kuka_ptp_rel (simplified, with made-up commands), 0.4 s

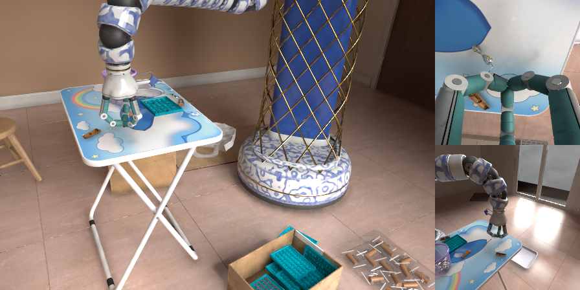R joints 47 33 -21 0 3 -33 -24, 872 -439 44, -6 -4 -100, 95 31 -6, 3, tips 0 -10 132, 8 4 133, -8 4 133. Torso joints 211. Camera 1616 40 445, -85 -24 -47, -29 96 4

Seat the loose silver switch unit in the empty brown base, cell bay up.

PTP_REL {A1 -2.69, A2 2.20, A3 1.49, A4 -2.47, A5 3.91, A6 1.39, A7 35.52}
GRIP(0.0)
